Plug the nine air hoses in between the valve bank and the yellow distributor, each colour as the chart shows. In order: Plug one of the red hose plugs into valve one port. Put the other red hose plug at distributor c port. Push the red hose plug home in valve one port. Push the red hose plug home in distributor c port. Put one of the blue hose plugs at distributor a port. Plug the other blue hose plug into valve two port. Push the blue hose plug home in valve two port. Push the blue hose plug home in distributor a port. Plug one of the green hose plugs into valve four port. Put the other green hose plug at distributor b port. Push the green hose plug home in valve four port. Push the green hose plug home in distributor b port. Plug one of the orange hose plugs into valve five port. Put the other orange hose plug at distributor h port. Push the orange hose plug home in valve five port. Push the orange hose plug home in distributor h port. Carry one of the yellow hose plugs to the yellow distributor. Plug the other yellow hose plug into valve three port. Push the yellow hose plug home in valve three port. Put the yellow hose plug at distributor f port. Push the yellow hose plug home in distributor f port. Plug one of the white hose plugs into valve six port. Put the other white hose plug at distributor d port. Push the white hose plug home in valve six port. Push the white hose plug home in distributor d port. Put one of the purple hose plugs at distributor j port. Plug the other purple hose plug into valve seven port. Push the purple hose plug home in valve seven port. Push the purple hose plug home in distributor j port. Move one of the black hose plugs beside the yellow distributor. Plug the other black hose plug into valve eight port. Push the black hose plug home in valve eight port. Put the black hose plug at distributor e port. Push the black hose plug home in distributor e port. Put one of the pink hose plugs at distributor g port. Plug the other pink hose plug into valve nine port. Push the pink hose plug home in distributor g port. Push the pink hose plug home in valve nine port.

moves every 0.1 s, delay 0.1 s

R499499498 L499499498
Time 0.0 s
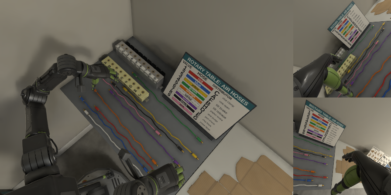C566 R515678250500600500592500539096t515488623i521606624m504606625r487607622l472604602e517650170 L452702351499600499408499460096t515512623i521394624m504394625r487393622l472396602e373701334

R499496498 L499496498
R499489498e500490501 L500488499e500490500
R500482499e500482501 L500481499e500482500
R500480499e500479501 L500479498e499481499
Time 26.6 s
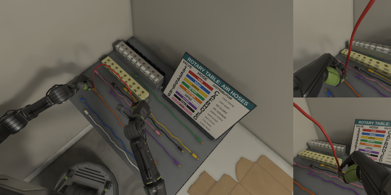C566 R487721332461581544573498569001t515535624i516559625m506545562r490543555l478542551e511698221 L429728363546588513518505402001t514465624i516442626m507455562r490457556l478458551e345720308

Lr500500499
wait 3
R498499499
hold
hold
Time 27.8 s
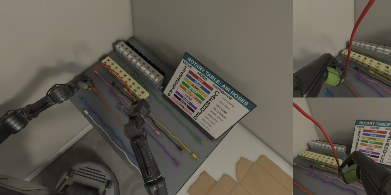C566 R488721336460581543571497570001t515535624i516559625m506545562r490543555l478542551e518698229 L430727366545588514520506402002t515465624i517442626m507455562r490457555l478458551e349720312

B540465524
B545461527
B546460528
B544462528
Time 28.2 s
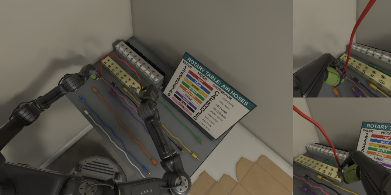C566 R500722359457581540565498576001t515535624i516559625m506545562r490543555l478542551e537698255 L440728384544588517527505404002t515465624i517442626m507455562r490457555l478458551e363720323

R496496497500500500500 B541465526
B536469522
B528476517
Rt501518494 B518484512
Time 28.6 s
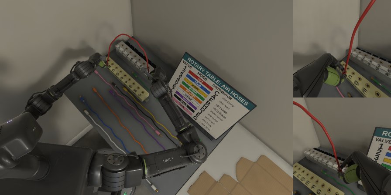C566 R508722378454581536560499580001t515535624i516559625m506545562r490543555l478542551e549698273 L445728400542588520534505406002t515465624i517442626m507455562r490457555l478458551e371720332

B508492506
hold
hold
hold
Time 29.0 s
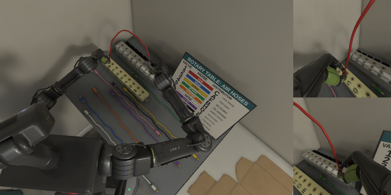C566 R509722384453581535558499581001t515535624i516559625m506545562r490543555l478542551e554698280 L447728404542588521536505407002t515465624i517442626m507455562r490457555l478458551e374720335

hold
Lt504482494r499500500
hold
hold
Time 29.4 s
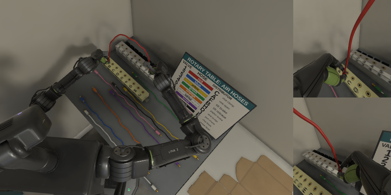C566 R510722384453581535558499581001t515535624i516559625m506545562r490543555l478542551e554698280 L447728404542588521536505407002t515465624i517442626m507455562r490457555l478458551e374720335

hold
hold
hold
hold
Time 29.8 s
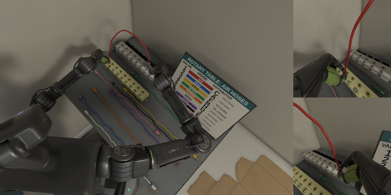C566 R509722384453581535558498581001t515535624i516559625m506545562r490543555l478542551e554698280 L446728404542588521536505407002t516465624i517442626m507455562r489457555l478458551e374720335

hold
hold
hold
R488496505501502502500 L493498501500498499500
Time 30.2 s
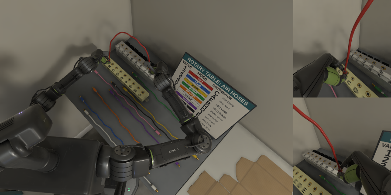C566 R509722384453581535558499581001t515535624i516559625m506545562r490543555l478542551e554698280 L447728404542588521536505407002t516465624i517442626m507455562r489457555l478458551e374720335

R477493513502504504500 L486499503500496497500
R468491520502505506500 L480499505501494496500
R463490524502507507500 L477499507501493496500
R463489528502507505500 L477499507501493496500
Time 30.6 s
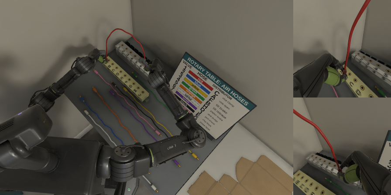C566 R501720390450577539562501578001t515535624i516559625m506545562r490543555l478542551e549703289 L442728406544587524541505409002t516465624i517442626m507455562r489457555l478458551e371722334

R466489532502506504500 L477499506501493495500
R472490537502504501500 L477498506501492495500
R477492540501502499500t502520493i504480492e469497539 L477498507501492496500
R480493542501502498500e468492537 L478498506501492496500
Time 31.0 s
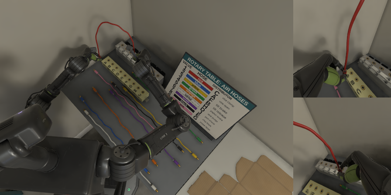C566 R485715407450574545569502572001t515535624i516559625m506545562r490543555l478542551e532708311 L430728410547583531553502415002t516465624i517442626m507455562r489457555l478458551e365724332

R481497543501502498500t502524490i504476489e466493534 L479496504501492495500
R480509540t503527488i502473486e466497528 L481492502502493495500
R481520536t506530486i503470484 L484490500502493496500
R483527533501500499500t508533484i505467482 L486488500503493497500
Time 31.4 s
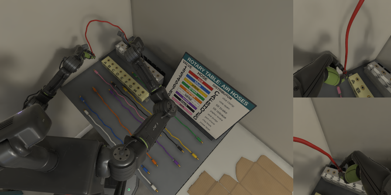C566 R476718426452574546570501571000t511536624i517558625m506545562r490543555l478542551e518706323 L422726412548579539563500422002t516465624i517442626m507455562r489457555l478458551e362726331

R484530530t510537481i507464479 L487488499503493497500e495499500
R487525524 L489490498502494497500e495499501
R491517516t511537481i507465479 L492492499502496498500t501482494
R496509507 L496495499501498499500
